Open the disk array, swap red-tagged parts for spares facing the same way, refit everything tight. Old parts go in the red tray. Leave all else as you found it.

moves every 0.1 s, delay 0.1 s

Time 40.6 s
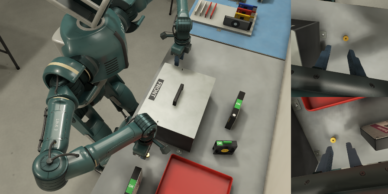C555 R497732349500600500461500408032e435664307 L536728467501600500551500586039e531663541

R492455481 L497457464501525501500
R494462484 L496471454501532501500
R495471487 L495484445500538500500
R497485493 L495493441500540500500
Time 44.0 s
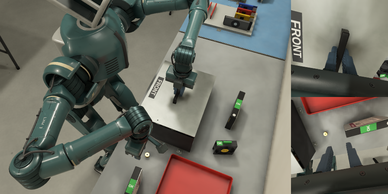C555 R493708339500600500462500408032e425661308 L529715409499600500593501462014e549654482

L517484522e500494526
L527489536e501499541
R500500501 L532493545e499502548
L534494547
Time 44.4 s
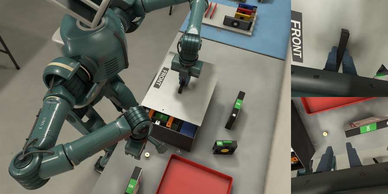C555 R493709339500600500462500408032e425662308 L536708418499600500592501462014e548651493

L535495547
L535495547
L535495548
L535495548
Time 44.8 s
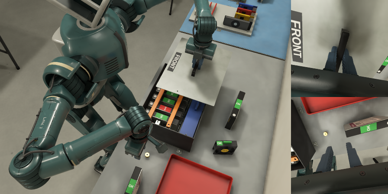C555 R493709339500600500462500408032e425662308 L551706439499600499592501462014e545655514

L535494547501500499500e486505533
L535495547e486505529
L535498547e486506526
L533504545e488507521
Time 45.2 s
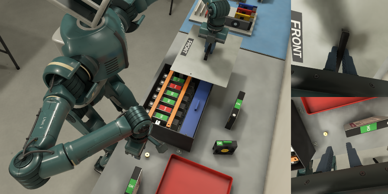C555 R493708339500600500462500408032e425661308 L567704460500600500592500461014e539658530

L527518536
L521534528
L515546520
L511552515
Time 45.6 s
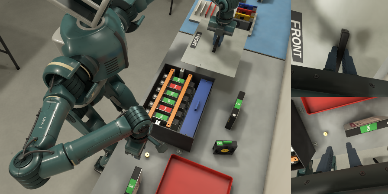C555 R493709339500600500462500408032e425661308 L579713477500600499592500462014e535663538

L509556512
L508554511
L506549509e502513498
L504541506e503509496
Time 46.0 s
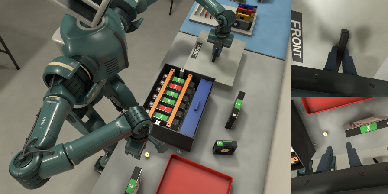C555 R493709339500600500462500408032e425661308 L583737483500600500593500462014e534671539

L501529502
L500517500
L500507499
hold
